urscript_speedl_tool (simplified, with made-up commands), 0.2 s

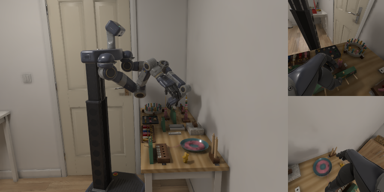R 173 321 1340, 27 94 20, 61 -1 -79, 96, tips 15 -12 123, 21 106 124, 4 106 125, -13 107 122, -28 104 102. L 236 527 1800, 17 80 58, 99 -14 -9, 33, tips 15 -23 124, 21 -71 126, 4 -71 125, -12 -72 122, -27 -73 109. Base. Camera 664, -1 24 97, 100 2 0

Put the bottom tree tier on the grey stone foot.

right: speedl(in_tool([0.000, 0.000, 0.000, 0.00, 0.00, 0.00]), a=5)
right: rq_move(0)
right: set_thumb([0.000, 0.000, 0.000])
right: set_index([0.000, 0.000, 0.000])
right: set_middle([0.000, 0.000, 0.000])
right: set_ring([0.000, 0.000, 0.000])
right: set_little([0.000, 0.000, 0.000])
left: speedl(in_tool([-0.007, 0.000, 0.020, 0.00, 0.00, 0.00]), a=5)
left: rq_move(167)
left: set_thumb([0.000, 0.000, 0.000])
left: set_index([0.000, 0.000, 0.000])
left: set_middle([0.000, 0.000, 0.000])
left: set_ring([0.000, 0.000, 0.000])
left: set_little([0.000, 0.000, 0.000])
set_base([0.000, 0.000, 0.00])
